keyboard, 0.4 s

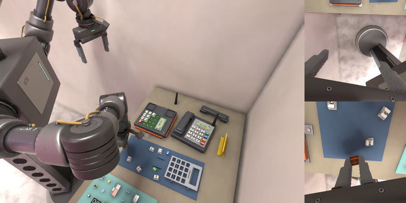R -136 687 399, -1 100 4, -14 4 -99, 16. L -250 359 648, 0 100 0, -62 0 -79, 110. Base. Camera 754, -1 71 70, 100 1 0

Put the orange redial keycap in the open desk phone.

R> d54 r4 w97 i7 e13 j1 x2
